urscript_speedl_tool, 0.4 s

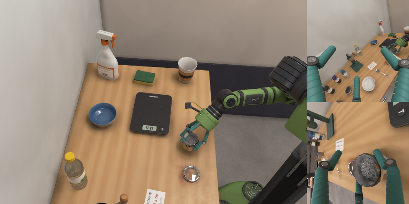R 170 1041 625, -64 60 -48, -28 40 87, 78. L 340 646 197, -77 10 63, 63 -2 78, 102. Camera 1120, 3 79 62, 100 -4 0

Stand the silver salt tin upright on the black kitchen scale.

speedl(in_tool([0.141, 0.191, 0.002, -0.40, 0.22, 0.35]), a=5) # right
rq_move(110) # right
speedl(in_tool([0.000, 0.000, 0.000, 0.00, 0.00, 0.00]), a=5) # left
rq_move(0) # left
